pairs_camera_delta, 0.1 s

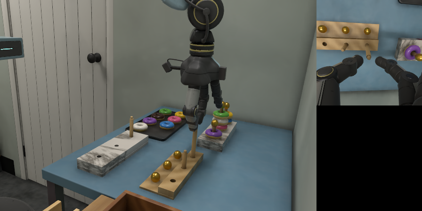R 105 38 701, -1 94 35, 45 -31 84, 25, tips 0 -25 175, 30 121 160, 0 23 178, -30 122 160. Camera 367, 5 -96 -28

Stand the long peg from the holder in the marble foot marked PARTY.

position x=-1 y=+19 z=+6 grip=-3 thumb thumb_x=+0 thumb_y=+2 thumb_z=+0 index index_x=+0 index_y=+4 index_z=-3 middle middle_x=+0 middle_y=-3 middle_z=+0 ring ring_x=+0 ring_y=+3 ring_z=-3
